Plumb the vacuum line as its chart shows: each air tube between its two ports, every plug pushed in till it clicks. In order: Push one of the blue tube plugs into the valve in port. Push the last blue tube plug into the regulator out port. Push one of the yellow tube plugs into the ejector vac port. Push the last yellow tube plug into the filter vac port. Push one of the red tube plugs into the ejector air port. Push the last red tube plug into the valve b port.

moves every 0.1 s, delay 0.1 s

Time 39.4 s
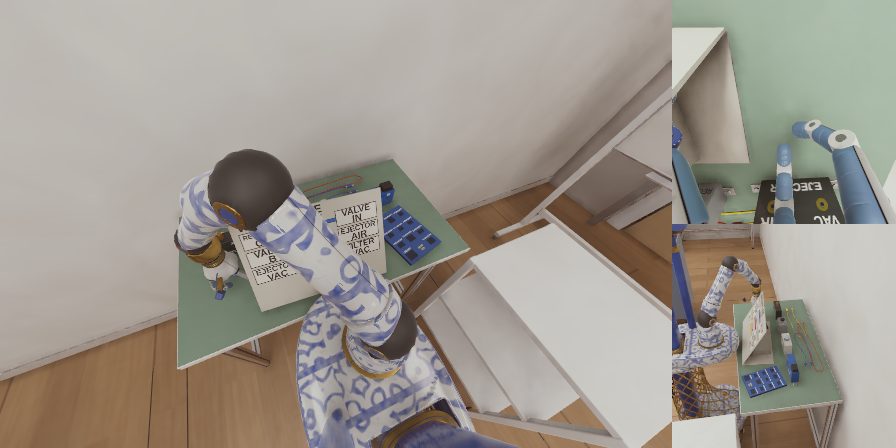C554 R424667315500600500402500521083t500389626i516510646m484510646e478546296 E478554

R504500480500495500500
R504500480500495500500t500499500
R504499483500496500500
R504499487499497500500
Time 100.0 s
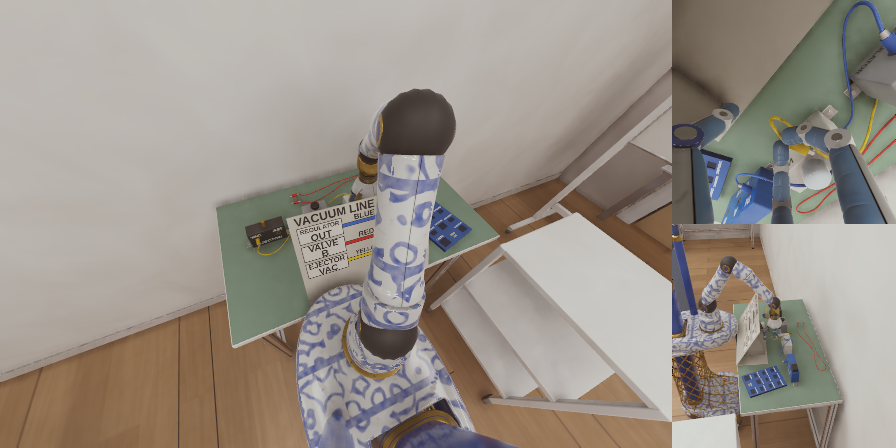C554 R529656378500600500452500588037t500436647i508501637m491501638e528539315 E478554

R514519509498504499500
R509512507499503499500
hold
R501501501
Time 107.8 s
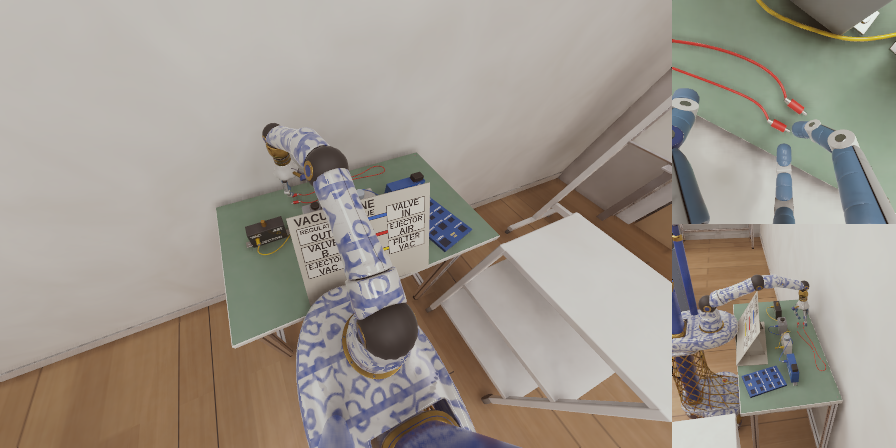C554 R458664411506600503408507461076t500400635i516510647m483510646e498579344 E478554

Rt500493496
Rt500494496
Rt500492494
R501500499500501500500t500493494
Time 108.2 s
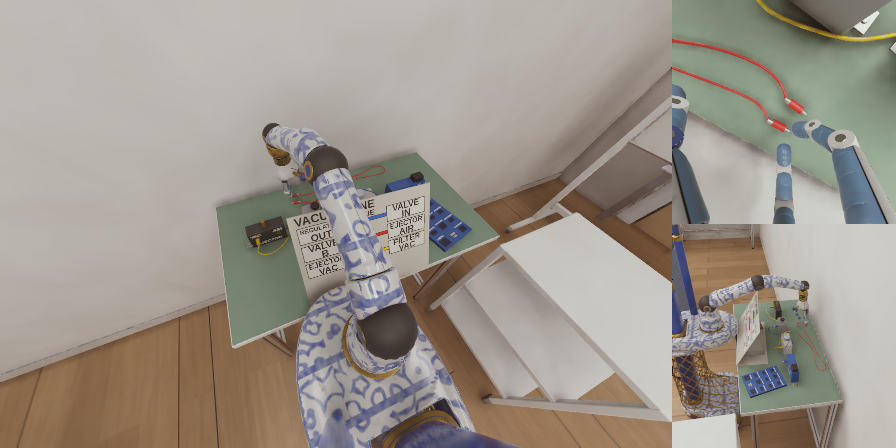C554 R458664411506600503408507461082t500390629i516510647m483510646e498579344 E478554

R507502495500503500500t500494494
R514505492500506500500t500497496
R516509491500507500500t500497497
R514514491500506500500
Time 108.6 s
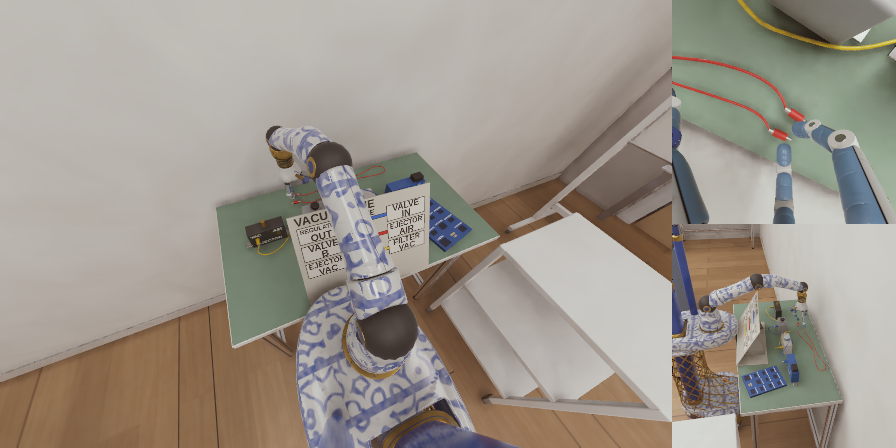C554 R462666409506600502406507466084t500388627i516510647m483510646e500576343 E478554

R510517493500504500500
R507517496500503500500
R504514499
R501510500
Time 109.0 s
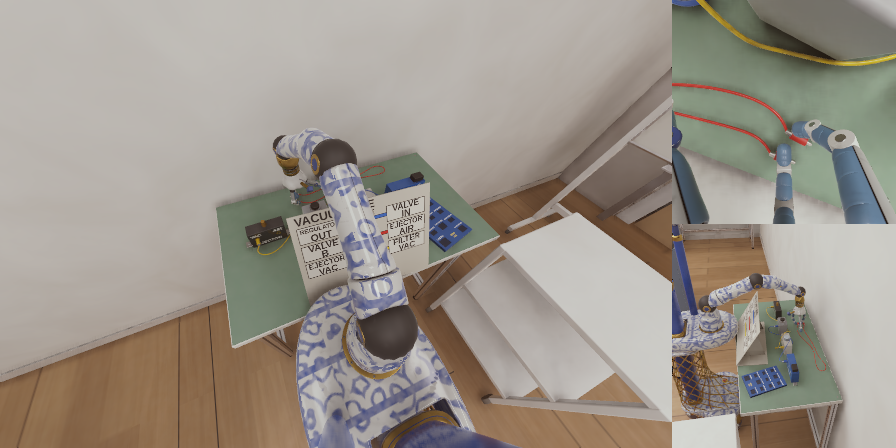C554 R465673407507600502404507472087t500383622i516510647m483510646e502574343 E478554

hold
R500501499
hold
hold
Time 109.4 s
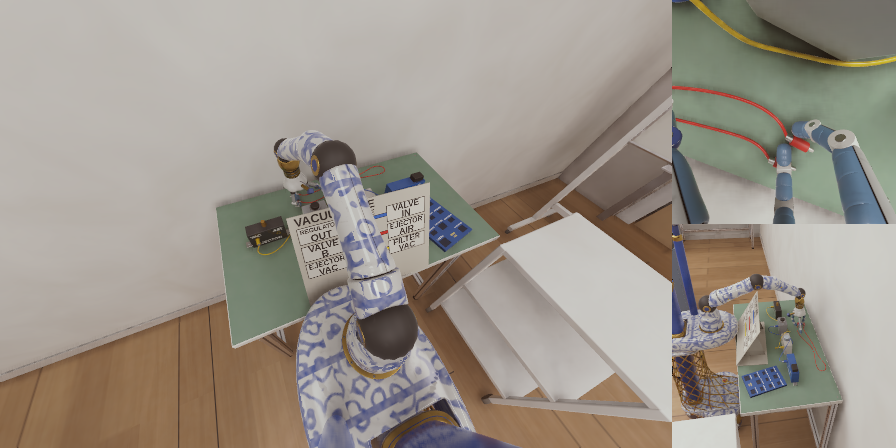C554 R466675407507600502404507472087t500383622i516510647m483510646e502575344 E478554

Ri492495500m508495500
hold
Ri492495500m507496500
Ri492495499
Rm504499499
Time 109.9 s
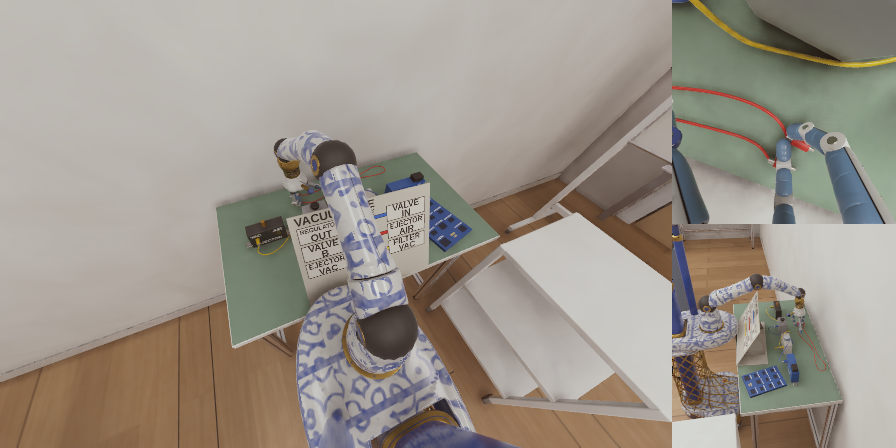C554 R466675407507600502404507472077t500383622i510505647m489506647e502575344 E478554

Ri493497497m506498498
Ri493498496m508498498
Ri494500496m510498497
Ri496502497m511498496
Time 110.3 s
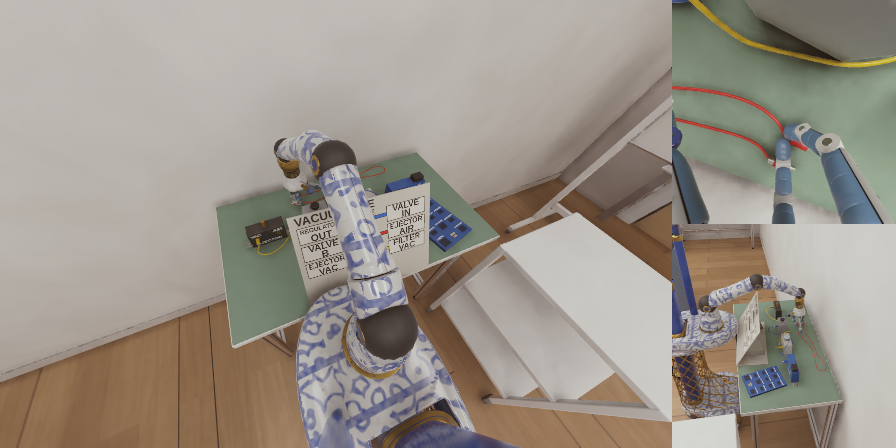C554 R466675407506600502404507472075t500383622i508504647m490505648e502575344 E478554

Ri497504497m512499494
hold
R500500500i494503496m508501494
hold
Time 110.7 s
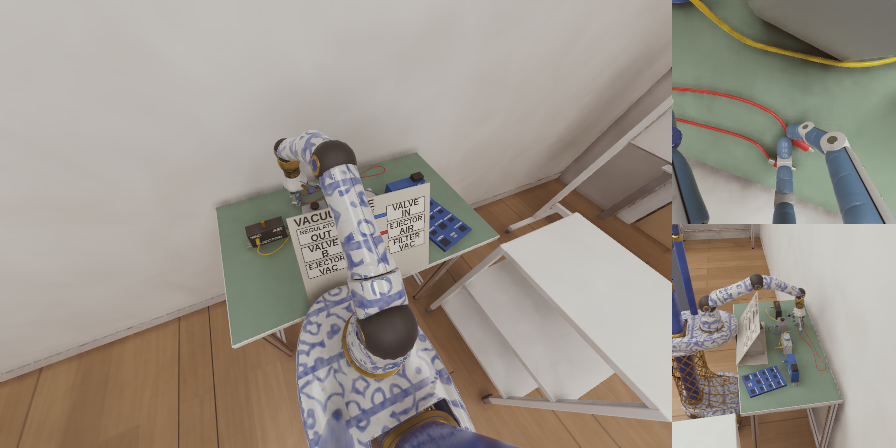C554 R466675407507600502404507472076t500383622i512506647m494505646e502575344 E478554

R500498500t500531522i488493486m505495487
R500492500t500540524
R500488500
R500491500t500521506
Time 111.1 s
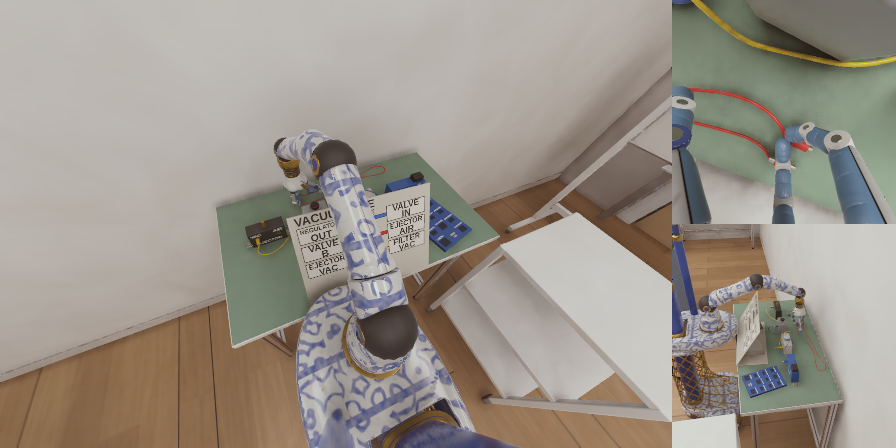C554 R466673407507600502404507472058t500406640i509503640m492501639e502574343 E478554

R500496500t500514502
Rt500515501
Rt500511500m508500495
Rt500507500i492499495
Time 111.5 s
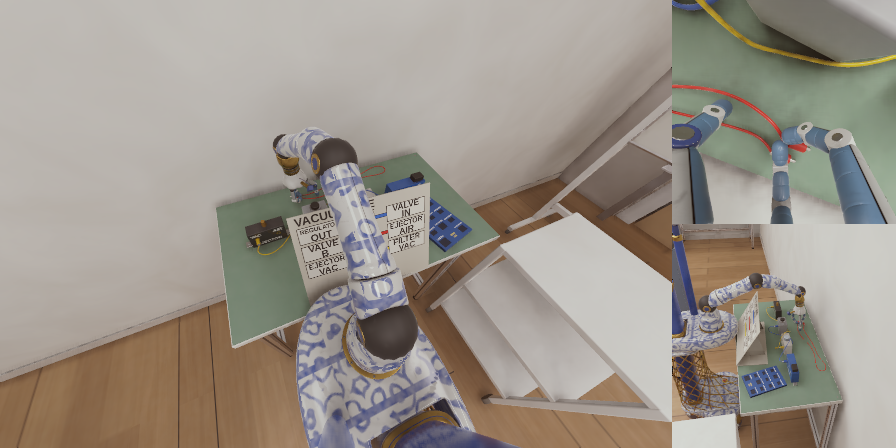C554 R466671407507600502404507472041t500431647i508501638m491500637e502573343 E478554

Rt500501500
hold
hold
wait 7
R500487497500501499500
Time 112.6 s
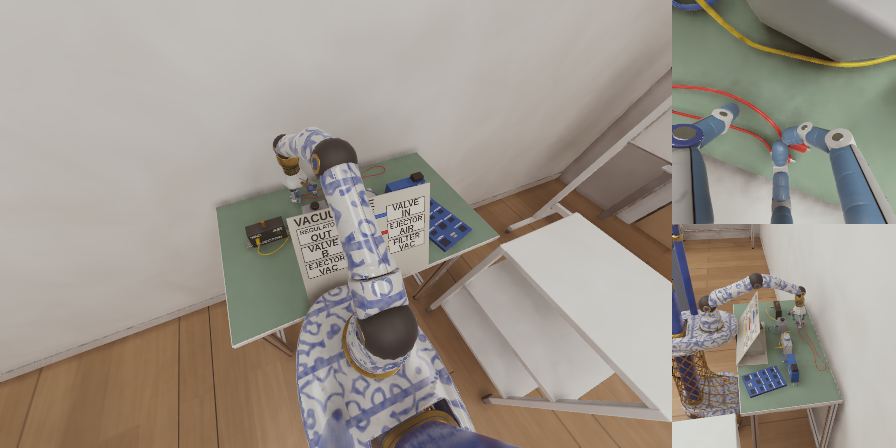C554 R466671407507600502404507472037t500436647i508501637m491500637e502573343 E478554

R500474492500502499500
R499462482501504498500
R499456473502507497500
R498455463502512496500
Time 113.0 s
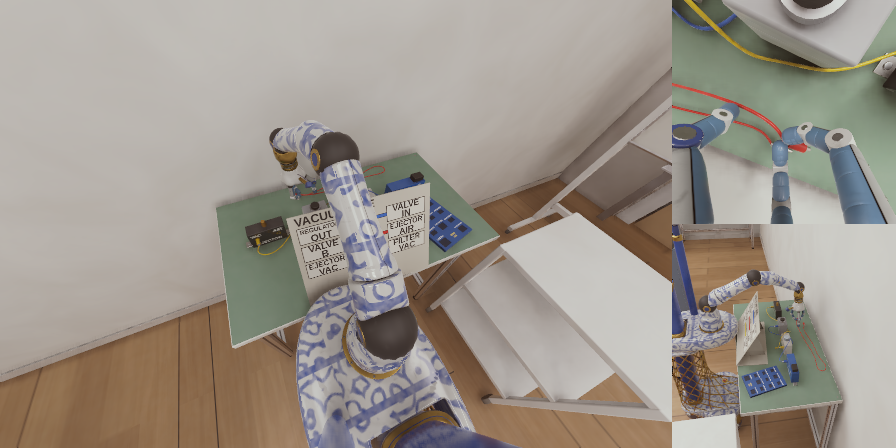C554 R465662403508600503404509475037t500436647i508501637m491500637e502566339 E478554

R498460455501516497500
R499472449501521499500
R499484445501526500500
R497496441501530502500
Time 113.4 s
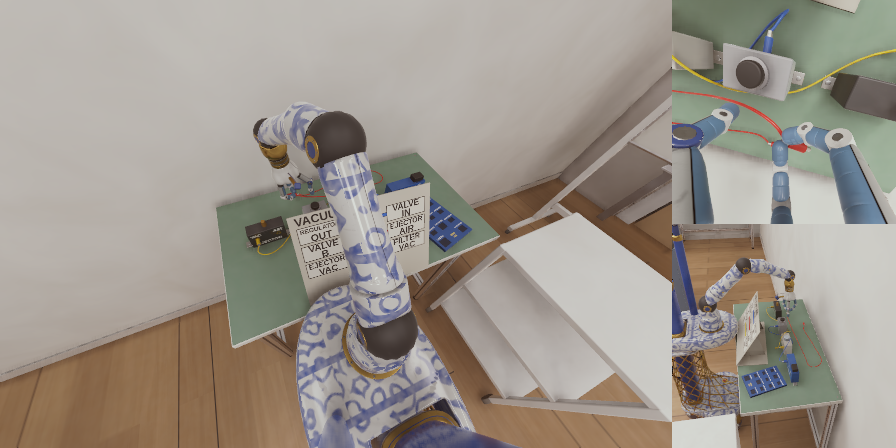C554 R465646386512599504401513497037t500436647i508501637m491500637e503549324 E478554

R496506440501532505500
R493515442502534506500
R490521445503536507500
R485528455504537509500
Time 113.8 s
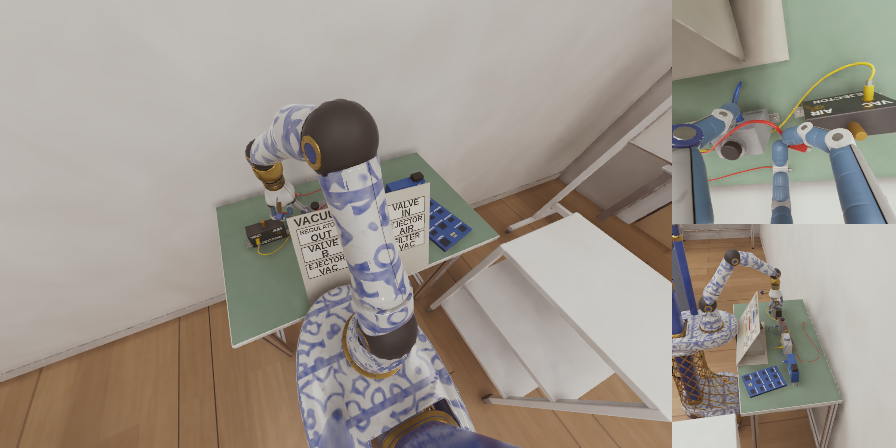C554 R463647361509600503410507542037t500436647i508501637m491500637e504539309 E478554

R482533466505537511500
R483534481505532511500
R486528493505525510500
R490520499505517507500
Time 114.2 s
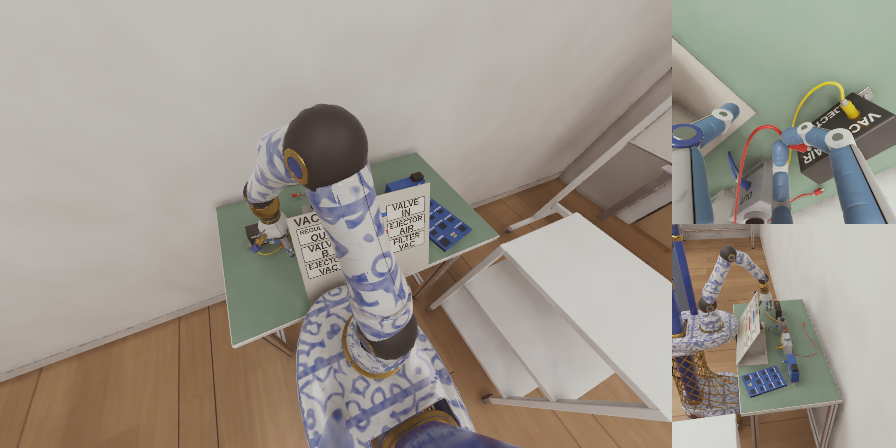C554 R456660347498600509443492581037t500436647i508501637m491500637e499538303 E478554

R494512500503510505500
R497506501502505503500
R499502501
hold
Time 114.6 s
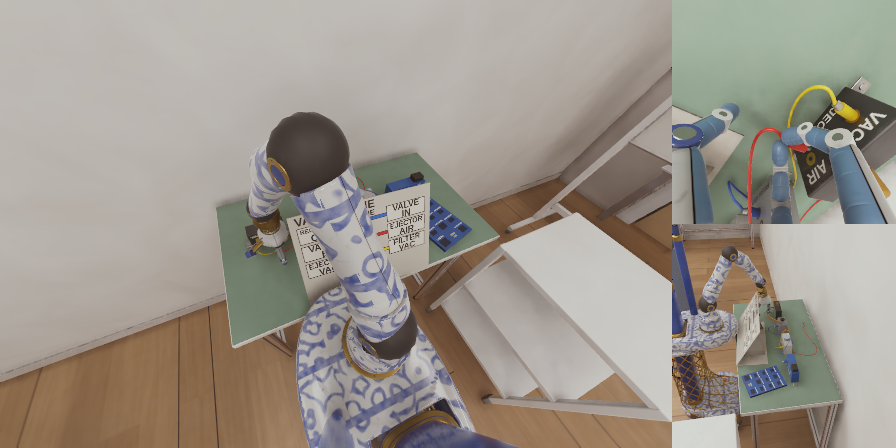C554 R453666347493599515459484590037t500437647i508501637m491500637e495540303 E478554

hold
hold
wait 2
R502498503500502500500
R504497507500503500500
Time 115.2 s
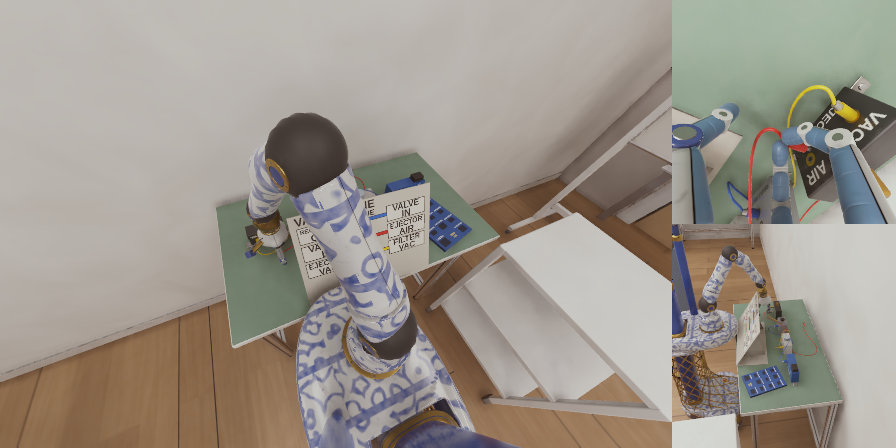C554 R453666347493599515459483590037t500436647i508501637m491500637e494540303 E478554

R505498508500503500500
R504500507500502500500
R503503507
R502504507
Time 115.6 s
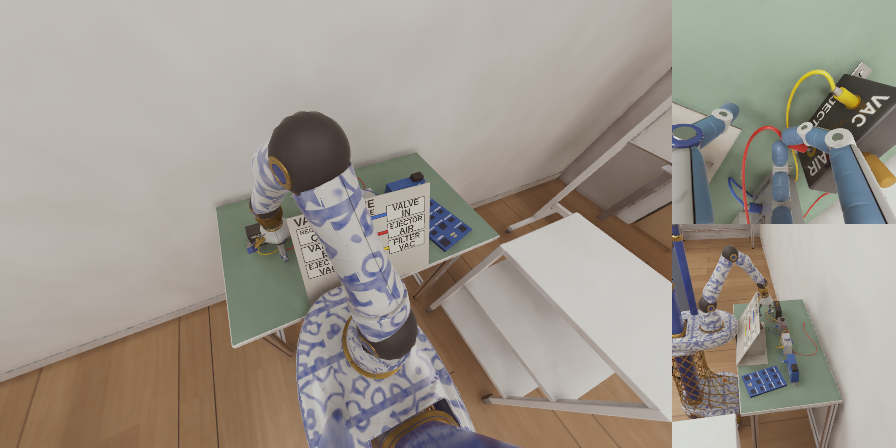C554 R455666350494599515463483591037t500436647i508501637m491500637e495540304 E478554

R500503506501500500500
R498500505
R497499505503500501500
R497500507504500502500
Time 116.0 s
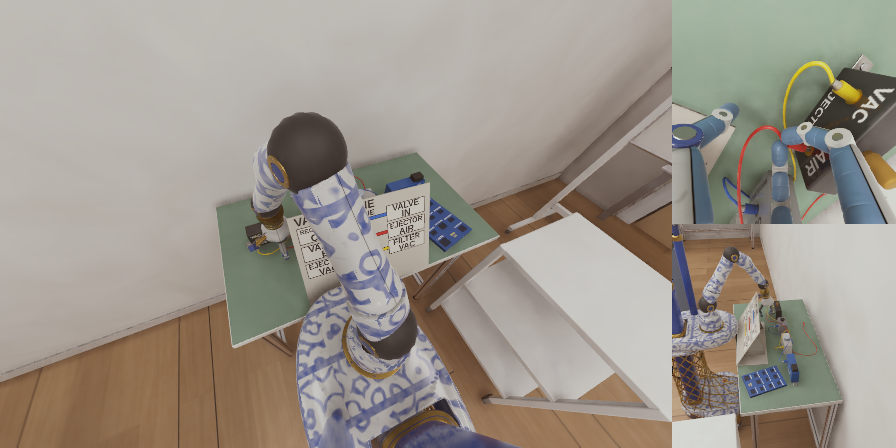C554 R454667353494598517463482591037t500436647i508500637m491499636e494541305 E478554

R496500509504500502500
R496500510504500502500
R495500511
R496500511i492505498m508506498
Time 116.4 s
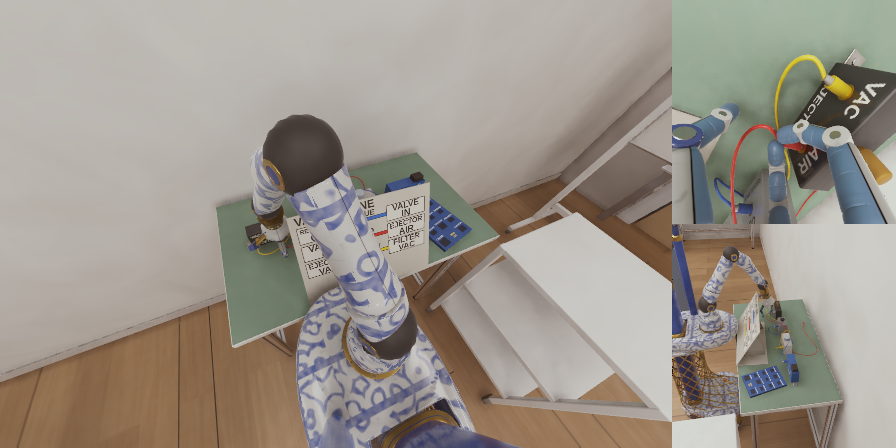C554 R453667355491597522463477590039t500437647i508495635m491495635e493541305 E478554

R496500510i493507499
Rm507507499
R499500503
R501499498500500500500m507508500
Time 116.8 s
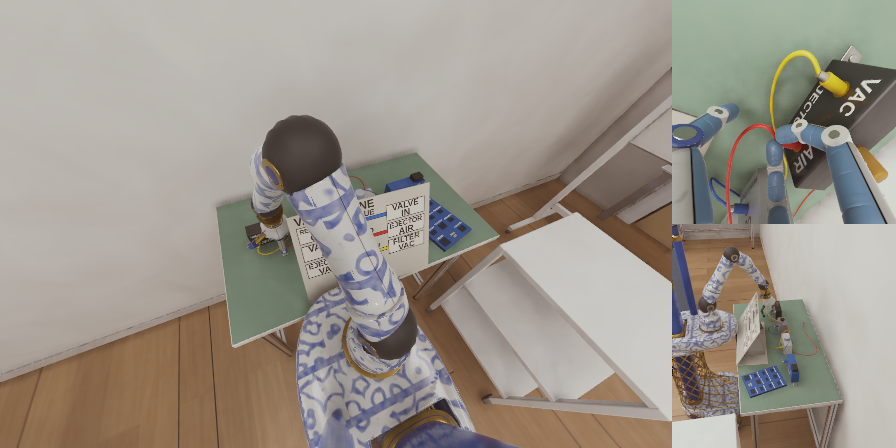C554 R453667357491597522463477590040t500436647i508494634m491493634e492542306 E478554

R503499495499500500500
R503500493
R502500495499500499500
hold
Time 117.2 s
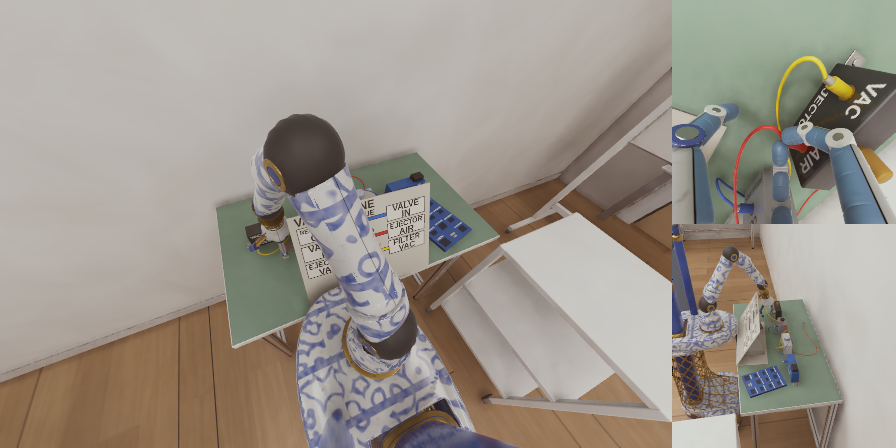C554 R454667353492597521463478590038t500437647i508503638m491502637e493540304 E478554

hold
hold
hold
hold
Rt500497502i509505500m491505500
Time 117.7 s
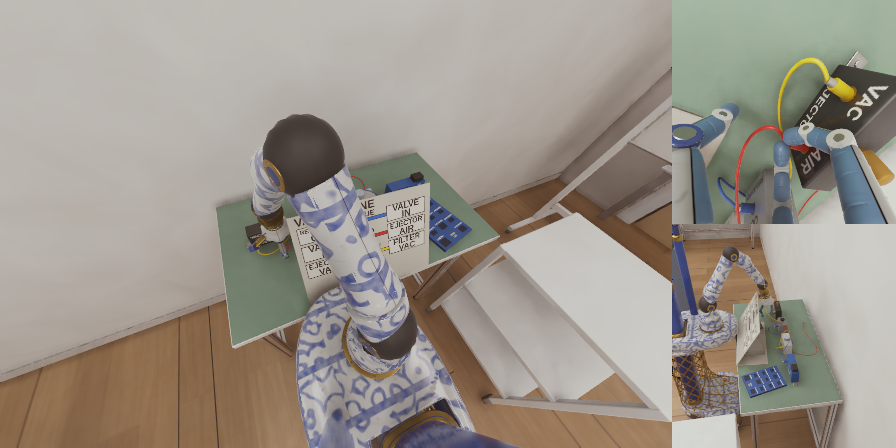C554 R454667353492598521463478590038t500437647i508503638m491502637e493540304 E478554

Rt500487498i508504498m492504498
Rt500476493i508504498m492504498
Rt500473489i510506504m491506504
Rt500479491i500502504m500502504
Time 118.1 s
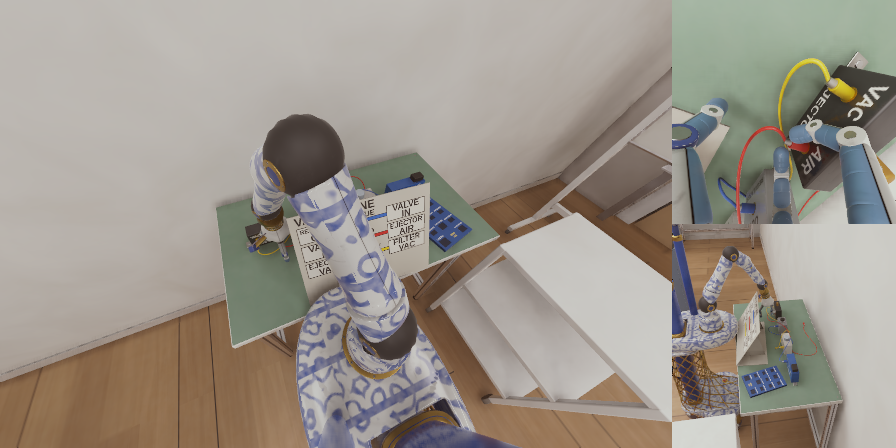C554 R454667353492598521463478590060t500419644i516507636m484506635e493540304 E478554

Rt500487494i495499503m505500503
Rt500491496i493497502m507498502
Rt500493497i496498503m504499503
Rt500493496i499500503m501500503
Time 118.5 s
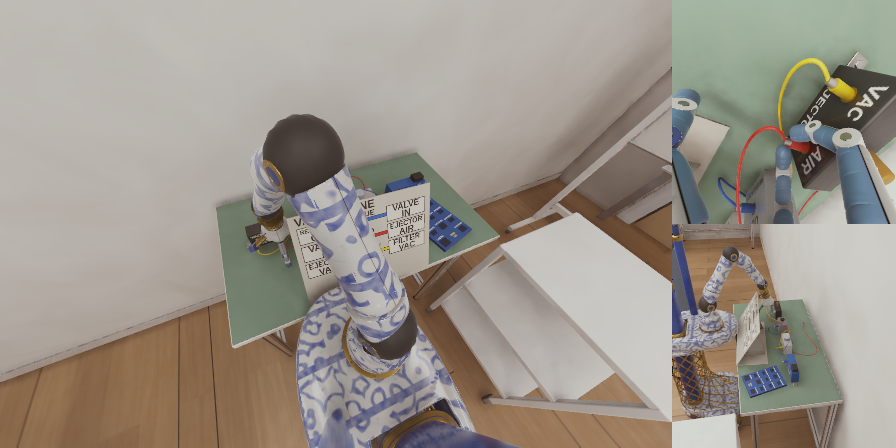C554 R454667353492598521463478590071t500401635i514507641m486507640e493540304 E478554

Rt500493496i502501504m500501504
Rt500493496i503502504m501501503
Rt500494496m500502503
R500498500t500493495m498502503
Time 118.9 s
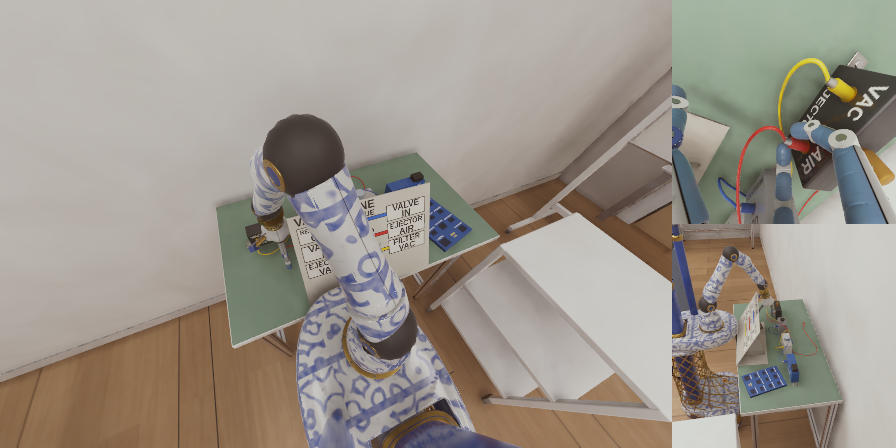C554 R454667353492598521463478590079t500392630i516509646m486508645e493540304 E478554

R501487498499500500500t500493493
R503474497498498498500t500494494m498501500
R506461503496490495500t500497497
R508456513493480492500t500497497
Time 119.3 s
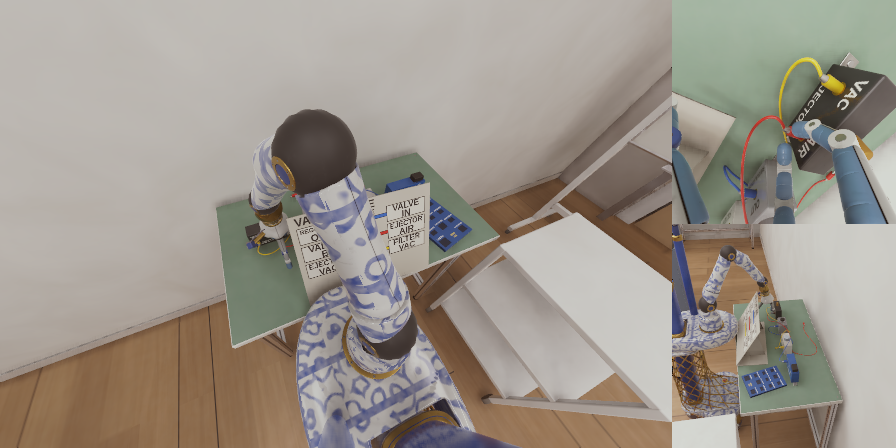C554 R455660353493598518460480590086t500385624i517509646m484510647e497538302 E478554

R507465532492470490500
R505479548492462490500t500501500
R502491559494458490500t500501500
R501499563496458491500t500500499
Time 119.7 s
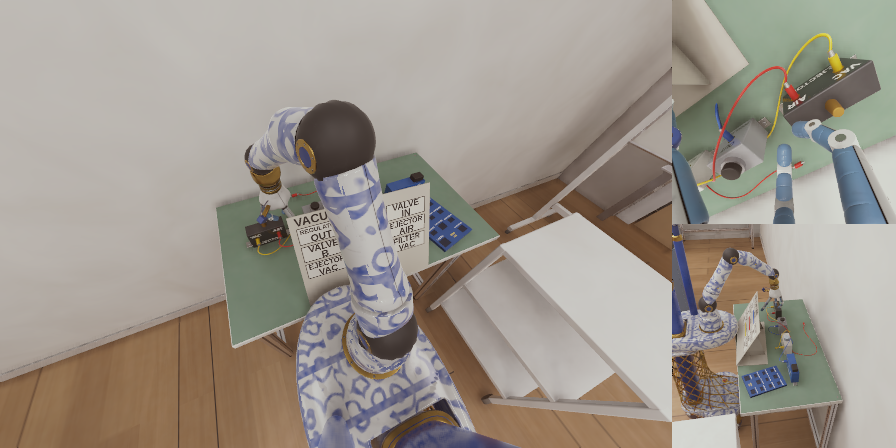C554 R457647367500600506422496563086t500385625i517509646m483510646e503539308 E478554

R499506565498459492500t500495495
R498514566500462494500t500495495
R499522564502466496500t500495495
R499528560502469499500t500497497
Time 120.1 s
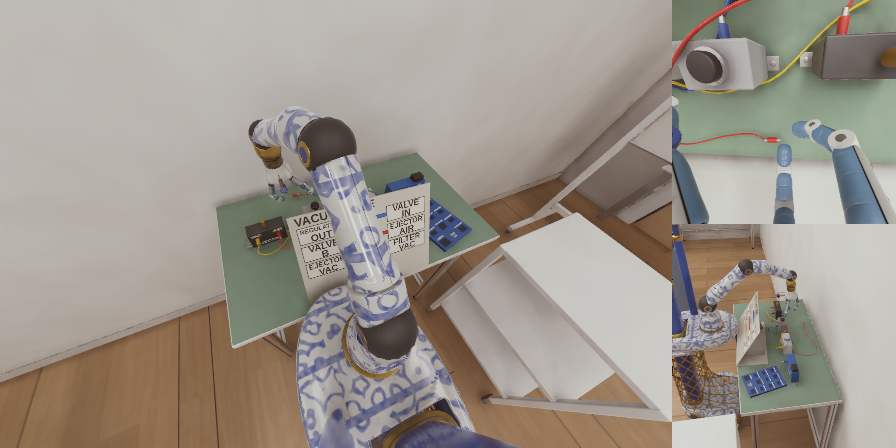C554 R457650394507600505401506511085t500386625i517509646m483510646e499554328 E478554

R499530553502474501500
R499527545503480501500
R499520532503486501500
R499514520502491501500
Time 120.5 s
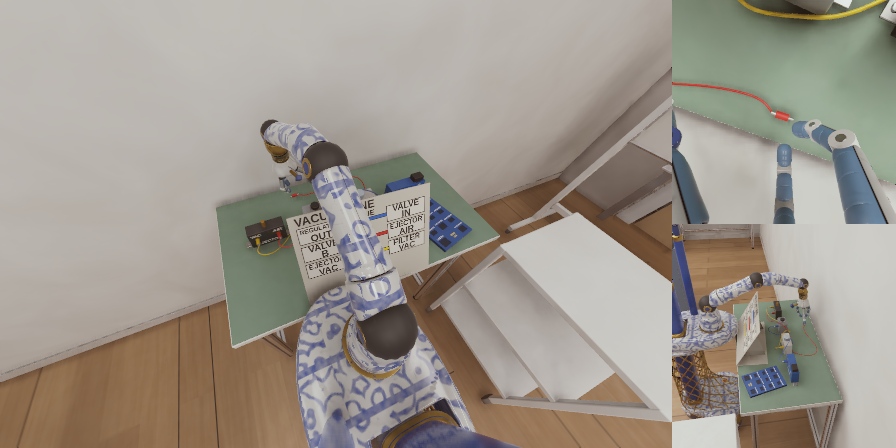C554 R457662415504600508403506475088t500382622i517509646m483510646e497578343 E478554

R500508511
R500503504
hold
hold
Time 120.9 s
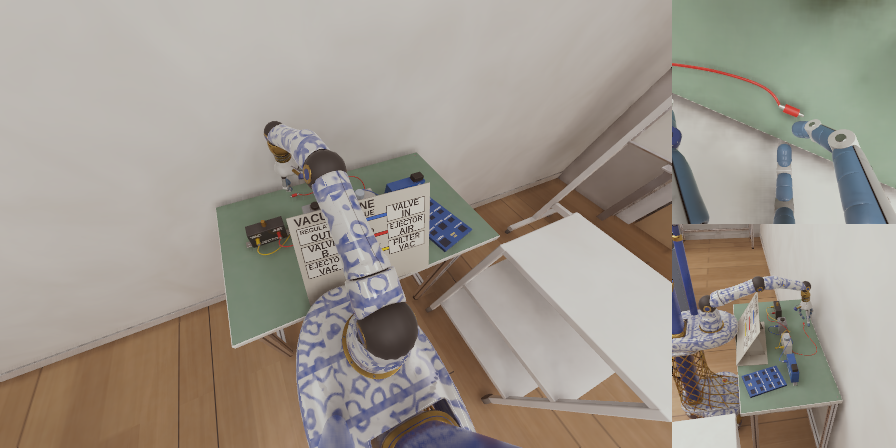C554 R457664418503600509404505471088t500382622i517509646m483510646e497582345 E478554

hold
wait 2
R508505499498495499500
R516512498495490497500
R516519499495491497500
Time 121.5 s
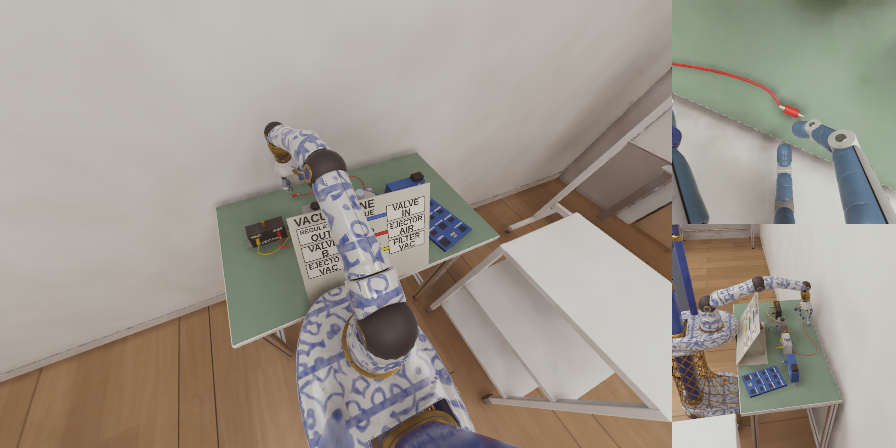C554 R459666418503600508406506467088t500382622i517509646m483510646e498583346 E478554

R510522499497494498500
R505519499
R502513499
R500506500
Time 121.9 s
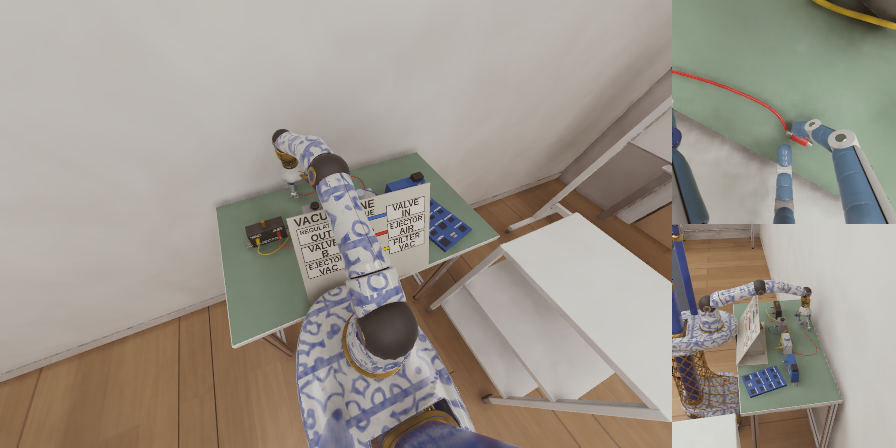C554 R463673417505600504409507459088t500382622i517509646m483510646e499586347 E478554

hold
hold
hold
Ri492496501m508495501
hold
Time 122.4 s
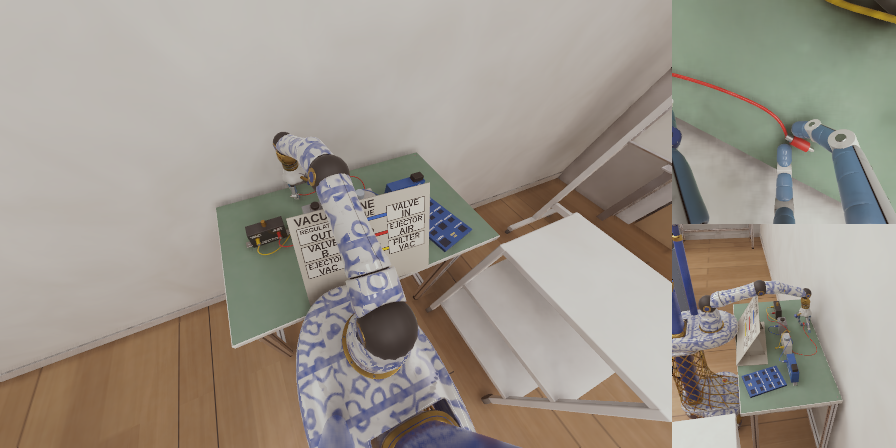C554 R463675417505600504409507459087t500382622i517509646m483510646e499587347 E478554

Rm507495500
hold
Rm505498498
Ri497499499m506498498
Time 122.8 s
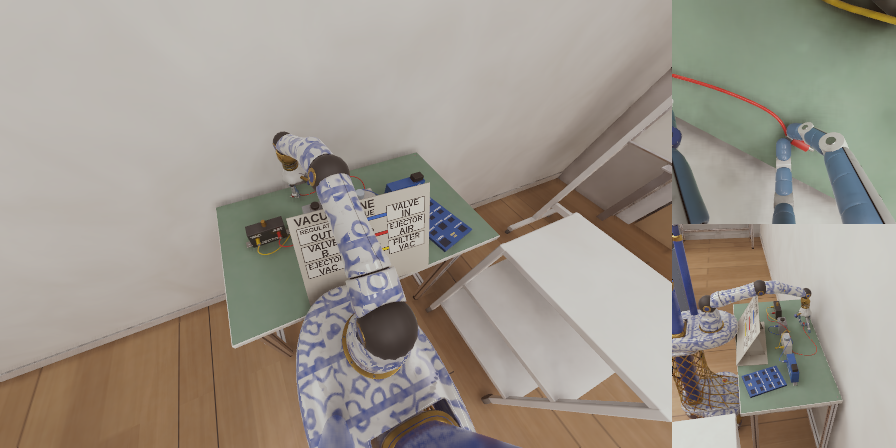C554 R463675417505600504409507459078t500382622i511506648m490505647e499587347 E478554

Rm507498497
hold
hold
R501494501t500540525i489494485m508496487
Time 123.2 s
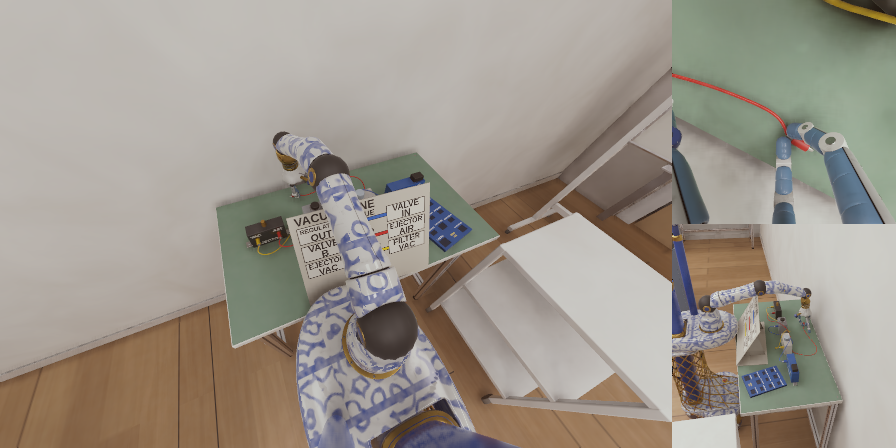C554 R462675417505600504409507459076t500382622i511506648m492504646e499587348 E478554

R501488500m507496487
R500490500
Rt500517504m508499492
R500500500t500514501
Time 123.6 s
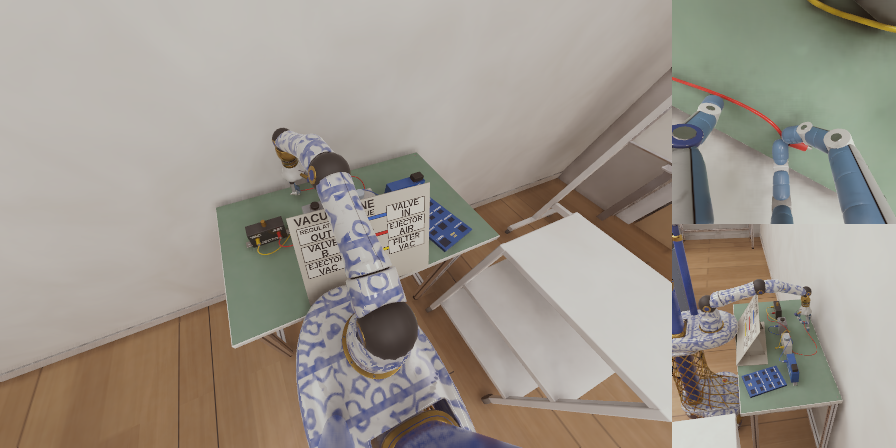C554 R463671418505600504409507459048t500421646i508501639m492500638e499585347 E478554

Rt500515500
Rt500512500
Rt500504500
hold
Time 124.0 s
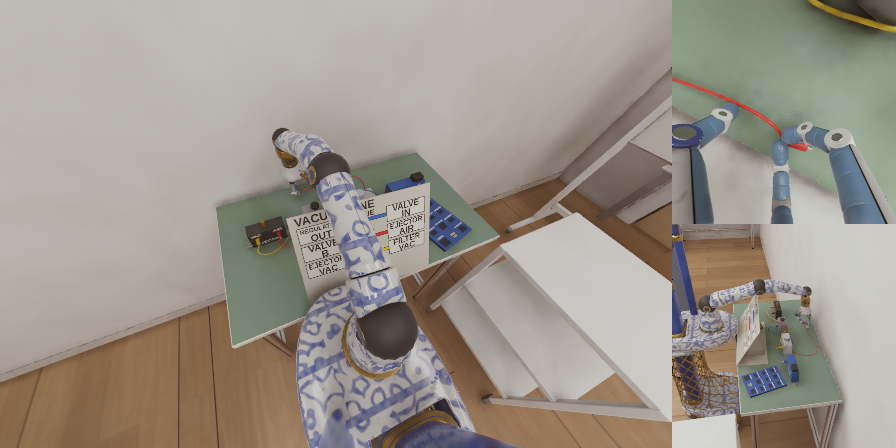C554 R463671417505600504409507459037t500438647i509501638m492500638e499585347 E478554

hold
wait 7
R507488503500502500500
R517477506500504500500
R534472511500509502500
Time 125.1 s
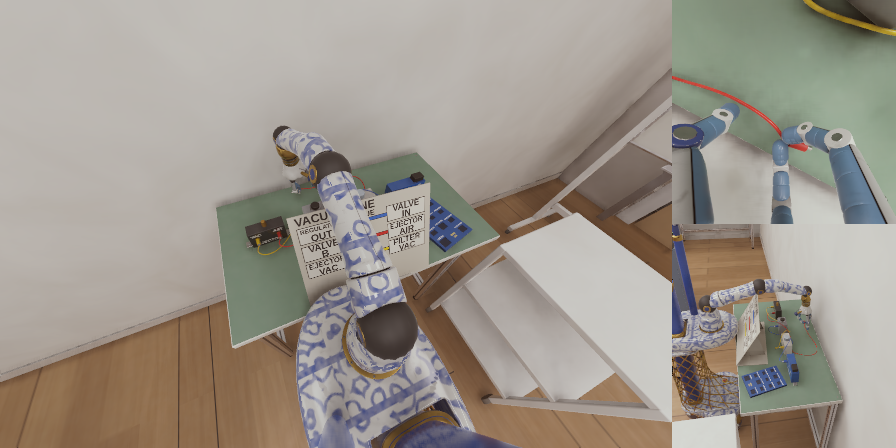C554 R465668418505600504408507461037t500437647i509501638m492500638e500584347 E478554

R547472516500513503500
R555475518500515503500
R557479517500516503500
R559481516500517503500
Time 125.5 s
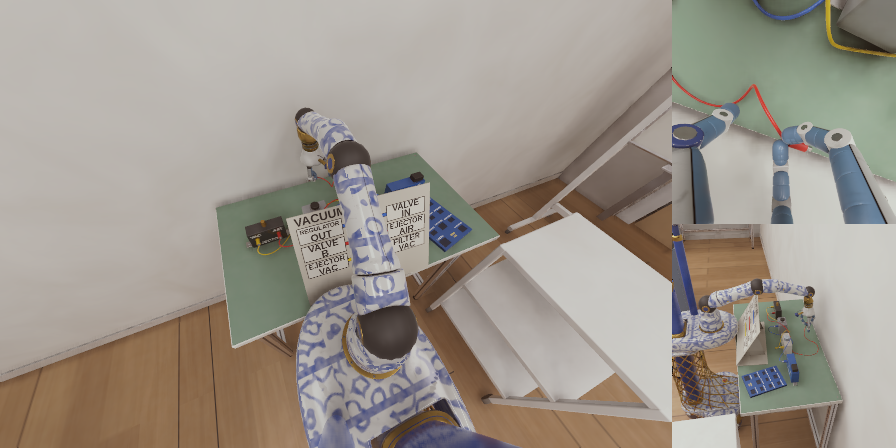C554 R484657425502600504402503479037t500437647i508501638m492500638e510578347 E478554

R560483516500518503500
R561484513500519503500
R561485509501520503500
R563486503501521502500
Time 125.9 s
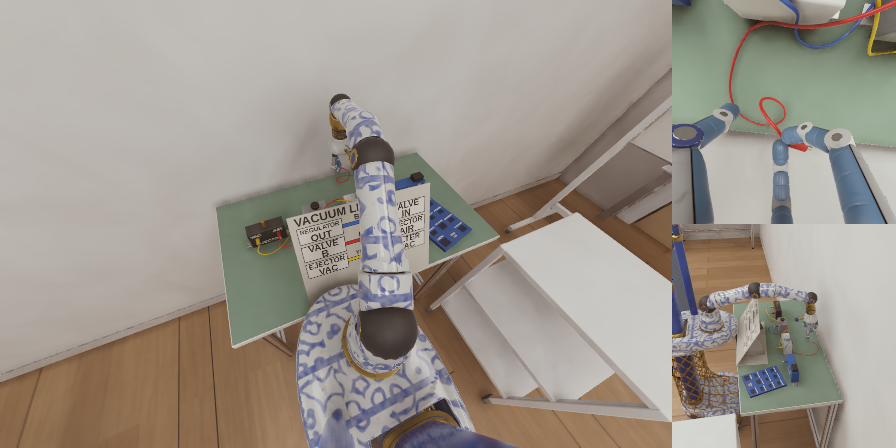C554 R510650431498600504400498506037t500437647i508501638m492500638e523576348 E478554

R562489497501523502500
R562492488500525503500
R560494480501526503500e535474480
R558497471501527503500e532469474
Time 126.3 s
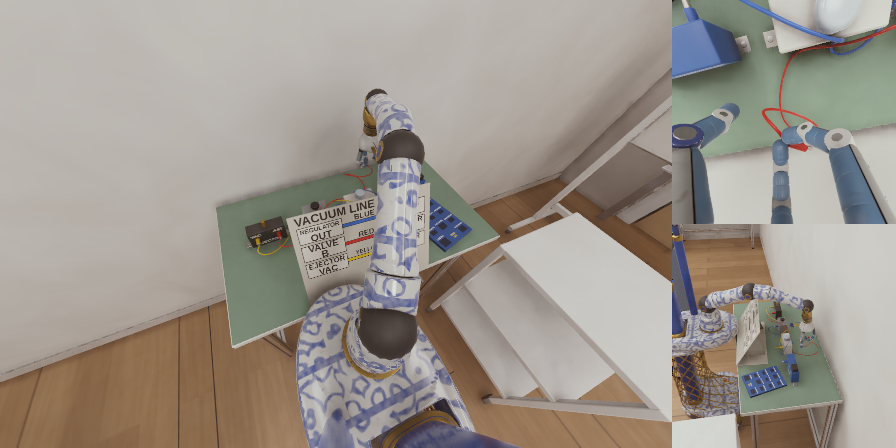C554 R536646428496600506409494540037t500437647i508501638m492500638e536570345 E478554

R553500465501527503500
R550503462501526503500
R549506460501524503500
R549509460500521503500
